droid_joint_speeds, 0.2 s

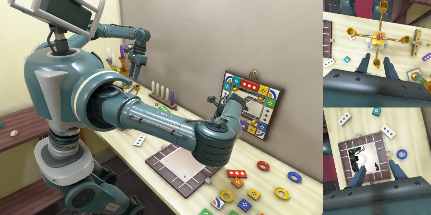R joints 90 77 -100 101 -68 71 -71, 417 -333 152, 0 42 -91, 100 0 0, 67. L joints 105 36 -97 102 118 -99 61, 381 135 270, -31 4 -95, 10 100 1, 39. Torso joints 404. Base. Camera -180 -712 707, 57 63 -53, 75 -66 1

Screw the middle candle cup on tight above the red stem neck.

[0.00, 0.00, 0.00, 0.00, 0.00, 0.00, 0.00, 0.39, -0.15, 0.18, -0.15, -0.28, -0.41, 0.49, 0.78, 0.61, 0.000, 0.000, 0.000, 0.00]
